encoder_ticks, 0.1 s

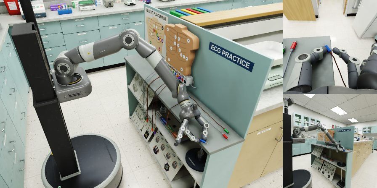R joints 23 64 -15 78 114 -47 59, 580 -585 787, -6 -86 -50, -99 11 -7, 16, tips 0 -21 176, 30 125 157, 0 19 178, -30 123 159. Torso joints 683. Base. Camera 5 -1159 1580, 33 76 -56, 91 -42 -2
2307,2780,1872,2938,3342,1511,2721,16,0,-21,176,30,125,157,0,19,178,-30,123,159,683,0,0,2048

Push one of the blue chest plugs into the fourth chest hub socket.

2276,2770,1819,2997,3234,1592,2897,17,0,-21,176,30,125,157,0,19,178,-30,126,156,682,0,0,2048
